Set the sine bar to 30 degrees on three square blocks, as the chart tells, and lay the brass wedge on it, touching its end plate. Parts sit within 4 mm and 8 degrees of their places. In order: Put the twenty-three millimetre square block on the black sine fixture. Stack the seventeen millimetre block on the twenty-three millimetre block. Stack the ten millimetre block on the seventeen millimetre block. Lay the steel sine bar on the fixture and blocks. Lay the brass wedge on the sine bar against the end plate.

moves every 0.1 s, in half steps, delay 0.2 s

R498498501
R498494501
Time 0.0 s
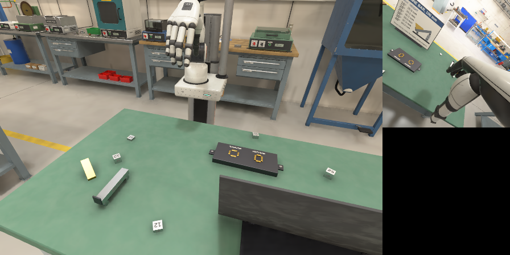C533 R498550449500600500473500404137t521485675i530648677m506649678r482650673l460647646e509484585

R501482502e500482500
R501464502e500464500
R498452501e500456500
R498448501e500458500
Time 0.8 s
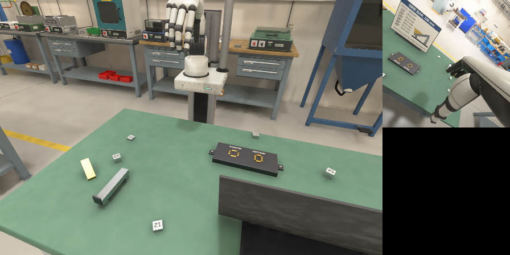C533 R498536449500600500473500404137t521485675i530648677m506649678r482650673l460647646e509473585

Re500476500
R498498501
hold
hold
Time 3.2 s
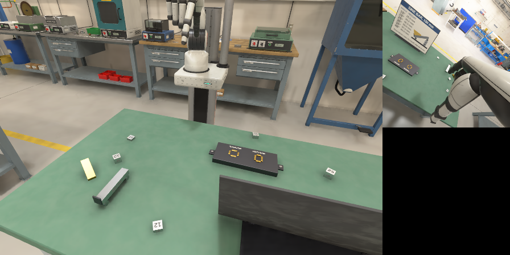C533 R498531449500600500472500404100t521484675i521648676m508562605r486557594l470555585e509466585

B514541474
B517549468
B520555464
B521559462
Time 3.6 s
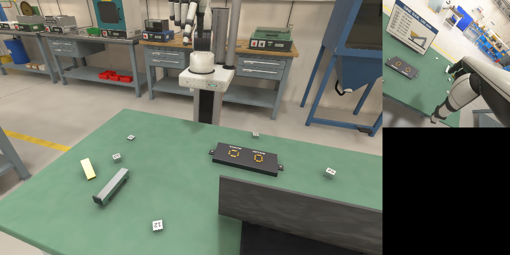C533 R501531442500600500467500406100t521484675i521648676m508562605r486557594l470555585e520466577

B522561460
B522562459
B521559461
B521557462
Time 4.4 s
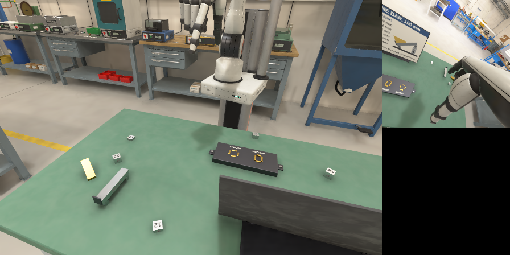C533 R511532413500600501446500416100t521484675i521648676m508562605r486557594l470555585e560466541

B505517489
hold
hold
hold
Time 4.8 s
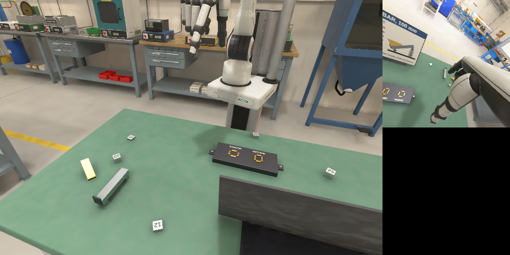C533 R512532405500600501441501419100t521484675i521648676m508562605r486557594l470555585e568466530

hold
hold
hold
R480516499500502500500t500502501i500493502
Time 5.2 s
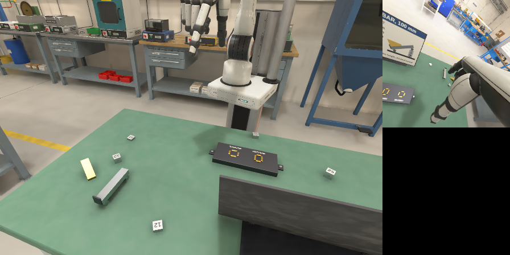C533 R512531406500600501441500419100t521484675i521648676m508562605r486557594l470555585e568466530

R461534493500506500500t500507501i500486502
R442554487500508500500t500512501i500482501
R430562483500510500500t500514501i500487500
R422570484500512500500i500489500
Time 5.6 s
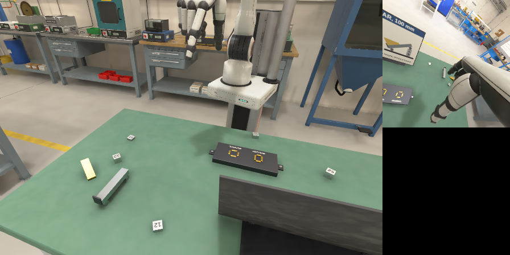C533 R508535405500600501440501420095t521486676i521641678m508562605r486557594l470555585e567465527

R421572485498512501500i500488500
R421572485497512502500t500502498i500487500
R422570484497512502500t500508499i500488496
R421570485498512504500t500511500i500488487
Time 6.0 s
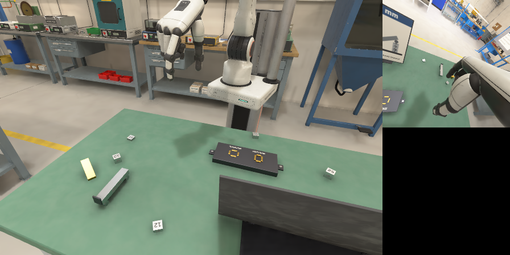C533 R492550401501600502434502425071t522501677i521623678m508562605r486557594l470555585e562464515

R421572485498512504500t500512500i502487480
R421572485498512504500t500512500i502491483
R422570484498512504500t500511496i501497491
R422570484498512504500t500510492i500499498
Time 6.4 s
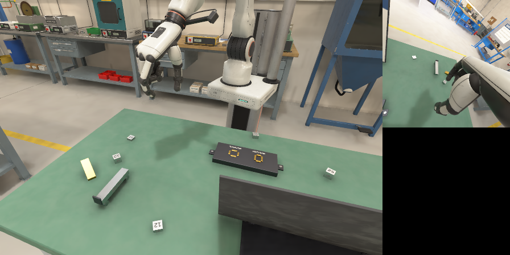C533 R475566397501600501428502431051t522511677i522605665m508562605r486557594l470555585e552466501

R421570485498512504500t500511484
R421568485498512504500t501510482
R422568484498512504500t500504491
R422568484498510504500t501503493
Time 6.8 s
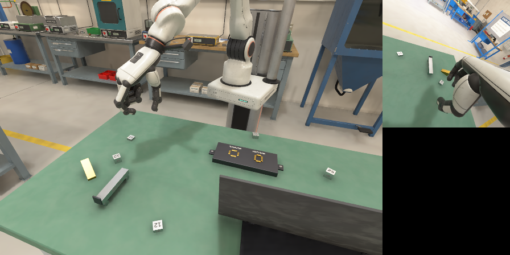C533 R458582393501600501422502437034t522526668i523601656m508562605r486557594l470555585e539471488

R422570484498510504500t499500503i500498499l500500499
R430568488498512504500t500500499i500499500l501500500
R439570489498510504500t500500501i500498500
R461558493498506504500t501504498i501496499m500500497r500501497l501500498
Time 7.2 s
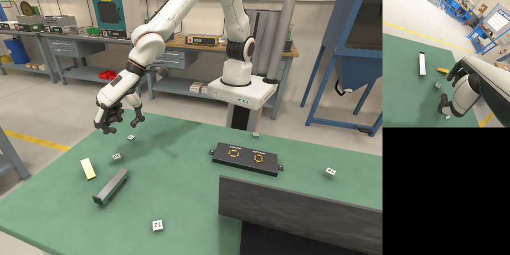C533 R441598389501600501417502444028t523532657i523600656m508562605r486557594l470556585e526481477

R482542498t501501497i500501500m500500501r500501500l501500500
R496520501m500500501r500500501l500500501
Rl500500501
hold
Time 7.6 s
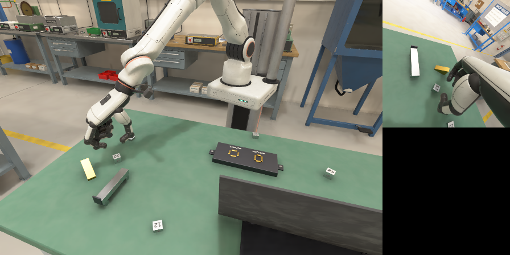C533 R432611387501600501415501448025t523534657i524597656m509562604r486557592l470556583e518490470

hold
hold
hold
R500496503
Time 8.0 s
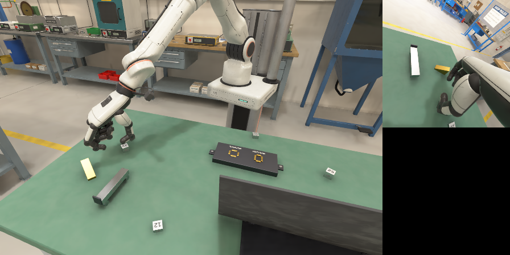C533 R432612387500600500415500448027t523533655i524600656m509562606r486557594l470556585e518490470

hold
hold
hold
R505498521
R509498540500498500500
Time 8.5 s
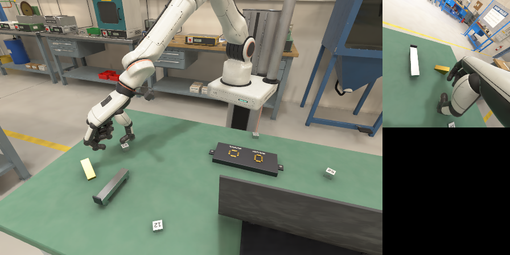C533 R432612387500600500415500448027t523533655i524600656m509562606r486557594l470556585e518490470

R509496555
R511498561499498498500
R510500552499498498500
R508500536
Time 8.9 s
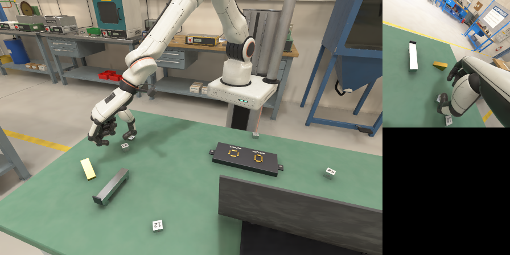C533 R433612394500600500415500447027t523533655i524600656m509562606r486557594l470556585e519486474

R505500518
hold
hold
hold
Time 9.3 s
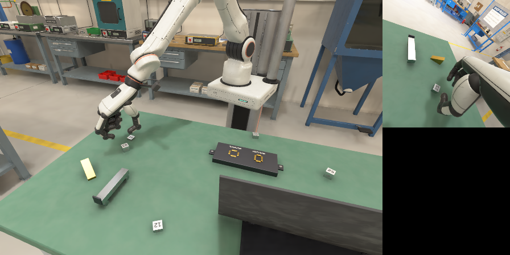C533 R434612403500600499416500446027t523533655i524600656m509562606r486557594l470556585e520483478

hold
R509512491500498500500
R516528484501496502500
R516540484
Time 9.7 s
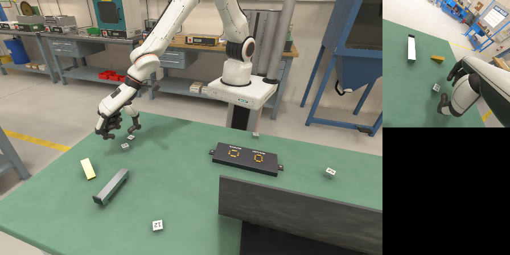C533 R434612403500600500416500446027t523533655i524600656m509562606r486557594l470556585e520483478

R508540490
R503538498
R501530502
R501516502
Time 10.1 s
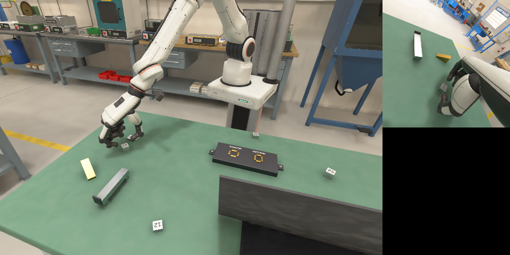C533 R437620399500600501417500445027t523533655i524600656m509562606r486557594l470556585e518486474

hold
hold
hold
Rt501508500i501495500
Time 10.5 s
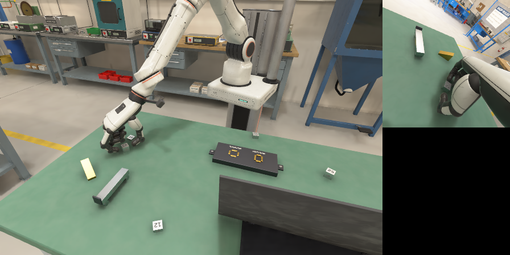C533 R437625399500600500417500445027t523533655i524600656m509562606r486557594l470556585e517489473

hold
hold
Ri500495500
Ri500495500
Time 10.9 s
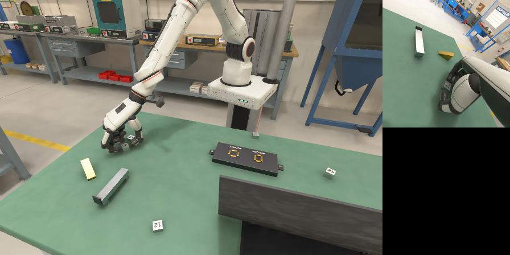C533 R437625399500600500417500445019t524539655i524596656m509562606r486557594l470556585e517489473

Ri500495500
Rt500502500i500495500
Rt500503500i500495500
Rt500503500i501495500
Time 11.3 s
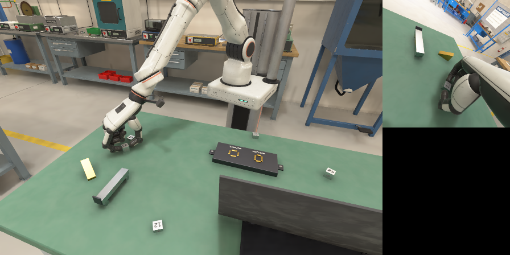C533 R437625399500600500417500445015t524541655i525591656m509562605r486557594l470556585e517488473

Rt500503500i500499500
Rt500503500i500501500
Rt500499500
Rt500500499i500496499m500500499r500500499l500500499
Rt500503498i501493498m500500496r500500496l500500497
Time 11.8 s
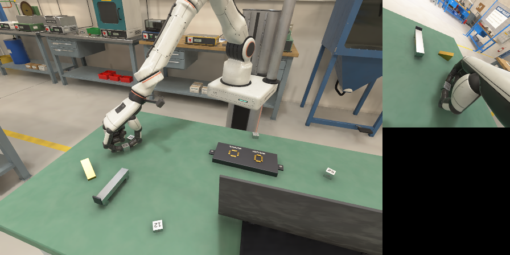C533 R437625399500600500417500445010t524545655i525589657m509562605r486557594l470556585e517488473

Rt500506498i501491497m500499495l501500496
Rt501506498i501494497m500500495r500500496l501501496
R501486502t501507498i501494498m500500495r500500496l501501496
R501464502m500500496r500500496
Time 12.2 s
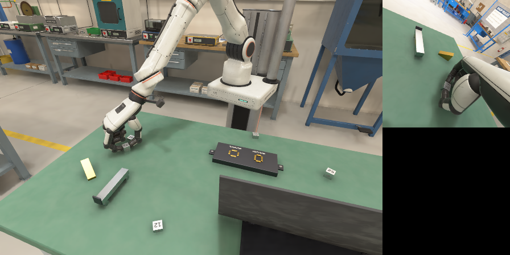C533 R437625399500600500417500445008t524544654i525585656m509561601r486557590l470556581e517489473

R510446500500502500500m500500496r500501496l501501497
R526440499500506500500i501493497m500500496r500501496l500501497
R545452498502510499500
R563472495502514499500m500500496r499501496l500501497
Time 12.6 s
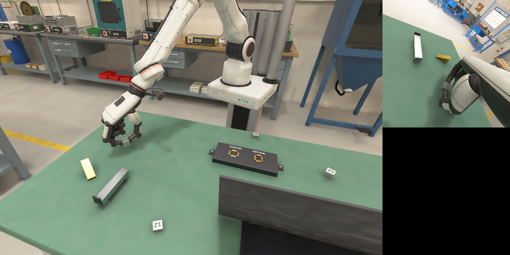C533 R438616399500600500416500446007t524545654i525585657m509562596r486557586l470557577e520485475

R576490493500518500500
R587494492500522500500m500501497r499501497l500501497
R599494491502524499500
R604494491502526499500m500502498r500502499
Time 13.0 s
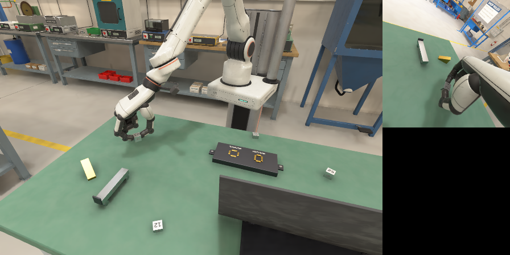C533 R452611398500600500410500457007t524545654i525585657m509562591r486558581l469558574e529479477

R606496491502526499500
R605494492500526497500
R607494493500526497500r500502499l500501500
R605496492503526498500
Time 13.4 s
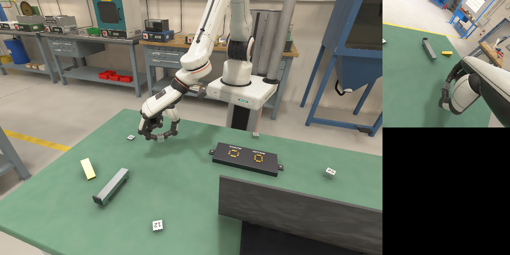C533 R475610396499600500403499475008t524545654i525585657m509564589r486560580l469559572e540476476

R606496491502526496500
R606494491502526496500
R605494492502526496500
R605494492502526496500
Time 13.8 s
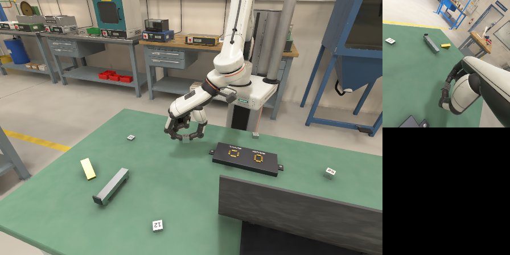C533 R497608393499600500400499495009t524545654i525585657m509564589r486561579l469560572e550474474

R605494492500524497500
R605494492500524497500
R602496492502526496500
R591512494502524496500
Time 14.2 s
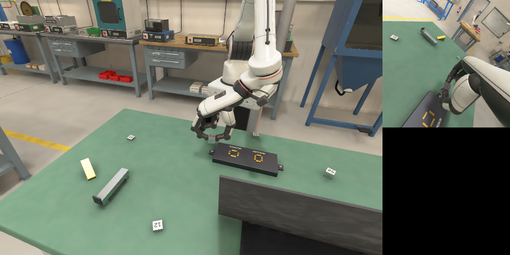C533 R520607391499600500401499515009t524545654i525585657m509564589r486561579l469560572e558476471

R575534496502518496500
R545544498502510496500
R519542499500504497500
R504526502
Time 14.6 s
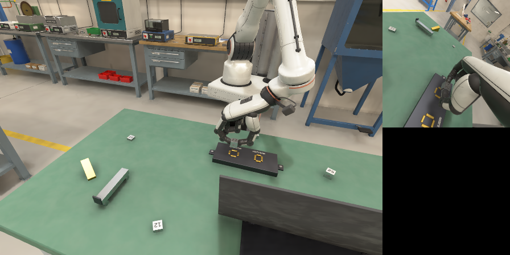C533 R539611389499600501405499531009t524545654i525585657m509564589r486561579l469560572e565480464

hold
R500498503
R500498503499500498500
hold
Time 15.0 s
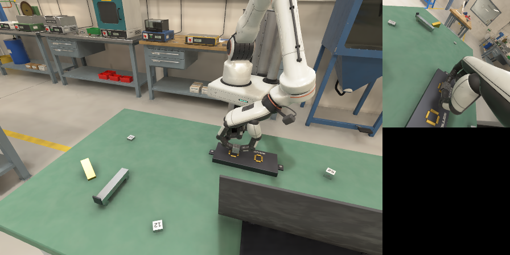C533 R540616389500600501405500532008t524545654i525585657m509564589r486561579l469560572e566483460

hold
R495498503
R492498506500502500500
R493500507498504501500
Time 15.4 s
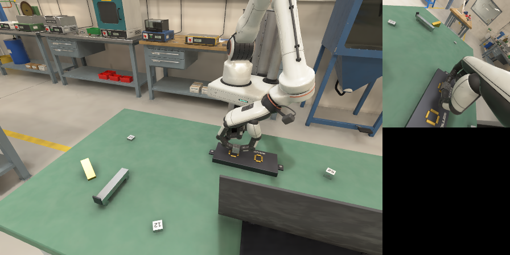C533 R540616389500600500405500532008t524545654i525585657m509564589r486561579l469560572e566483460

R496506505
R500508503
R500510503
R500506503
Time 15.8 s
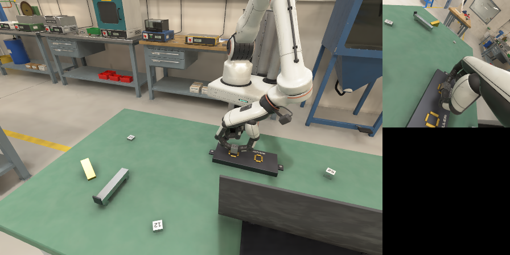C533 R539617390500600500406500534008t524545654i525585657m509564589r486561579l469560572e566483460

R500504503
R500504503
R500504503
R500504503
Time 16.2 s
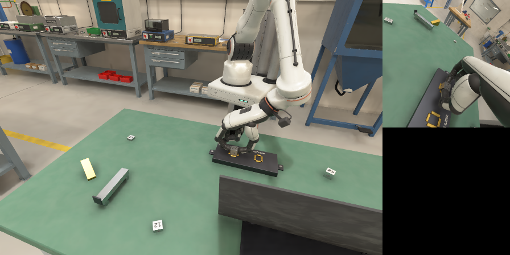C533 R539619390500600500406500534008t524545654i525585657m509564589r486561579l469560572e566484459

R500498503
hold
hold
hold
hold
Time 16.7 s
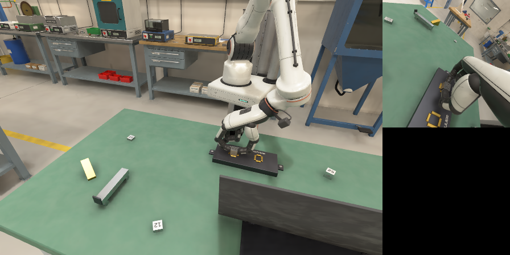C533 R539619390500600500406500534008t524545654i525585656m509564589r486561579l469560572e566484459

hold
Rt501505498i501495498
Rt500502499i500498499
Rt500499500i500501500
Rt500499500
Rt500498500i500502500
Rt500498500i500502500
Rt500494500i499507500m500499502r500499502l500499502
Rt500496500m500499508r500500505l500500504
Rt500498500m500497511r500499506l501498505
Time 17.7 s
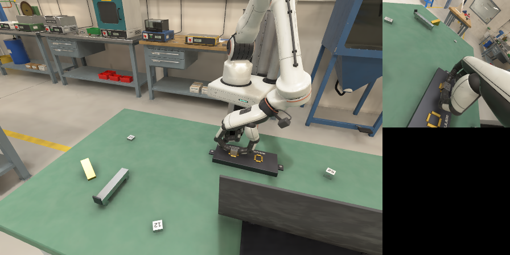C533 R539619390500600500406500534013t524542654i525588657m509564589r486561579l469560572e566484459

Rt500501500i500501500m500498511r500495506l502497508
Rm500500508r500496506l501498505
Rm500501505r499500505l500500504
Rr500501505l500500502
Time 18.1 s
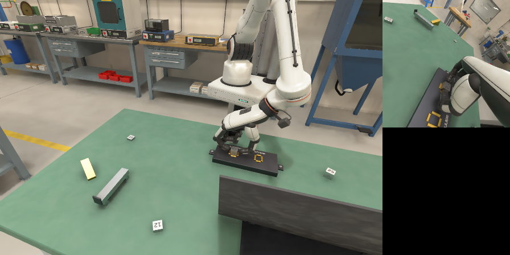C533 R539619390500600500406500534017t524539654i524594657m509561601r486558587l470557580e566484459

Rr500500503l500500502
Rm500500501r500500502
R498494501t499497500i499503500r500500502l501499501
R500476503t499496500l501499501
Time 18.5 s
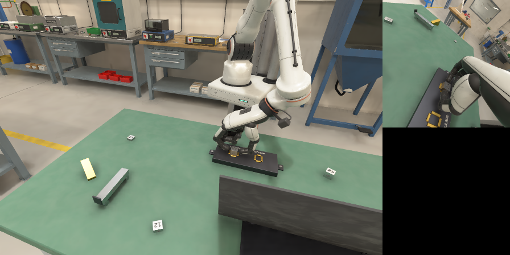C533 R539619390500600500406500534017t524540654i524594657m509562605r486557592l469557583e566484459

R501456504
R505442511500498500500i500501499
R514442520l500500501
R534462545501494502500i500501500
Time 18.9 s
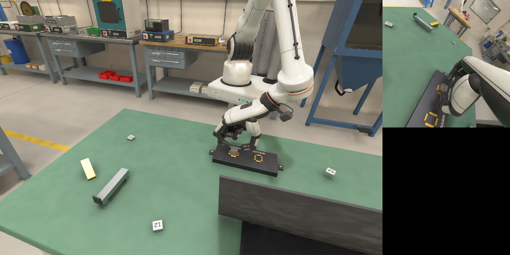C533 R539613390500600500406500533022t524536654i524597657m509562605r486557594l470556584e566482461

R554488567503490500500
R564502580502486499500
R565506582500486500500
R565506582500488500500
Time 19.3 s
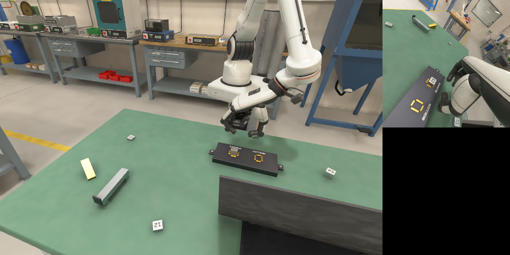C533 R548607401500600500404500528023t524536654i524597657m509562605r486557594l469556585e568475472

R564508580502488499500
R561514577503488498500
R552522566503490498500
R533530543
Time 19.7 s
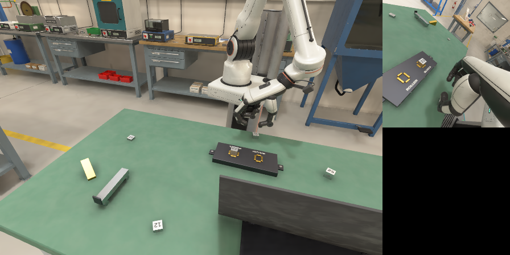C533 R562608418499600499402499518023t524536655i524598657m509562605r486557594l469556585e572470484

R513534518500498497500
R503524505
hold
R498498501502500499500
